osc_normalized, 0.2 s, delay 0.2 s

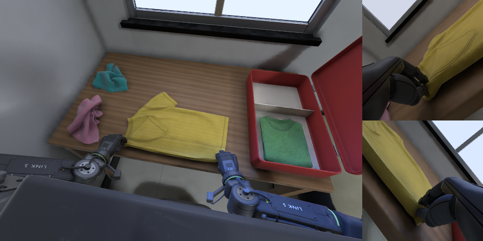R 330 -97 22, 36 0 -93, 90 28 34, 0, tips 13 41 102, 18 49 106, 4 46 105, -11 41 102, -24 42 92. L 329 286 21, 36 0 -93, -93 0 -36, 0, tips 14 -46 99, 21 -50 106, 4 -46 104, -10 -42 102, -23 -44 92. Base. Head 10 58. Camera 119 13 612, 52 9 -85, 17 -98 0

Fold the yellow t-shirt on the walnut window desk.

[0.000, 0.000, 0.000, 0.000, 0.000, 0.000, 0.90, -0.015, -0.152, 0.063, 0.005, 0.092, 0.034, -0.001, 0.060, 0.019, 0.000, 0.029, 0.000, 0.000, 0.030, 0.000, 0.000, 0.001, 0.005, 0.000, 0.000, 0.000, 0.87, -0.015, 0.146, 0.058, 0.002, -0.082, 0.030, -0.002, -0.044, 0.016, 0.000, -0.029, 0.000, 0.000, -0.026, 0.000, 0.000, 0.000, 0.000, 0.000, 0.000]
